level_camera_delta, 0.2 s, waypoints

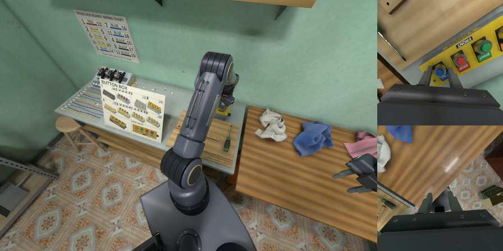R 534 495 103, 0 100 0, 44 0 -90, 39. L 219 672 607, 0 100 0, -53 0 85, 38. Base. Head 60 55. Camera 1532, 0 82 57, 100 0 0

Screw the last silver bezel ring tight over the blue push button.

R500500500 L500500500500453500462 B500500500
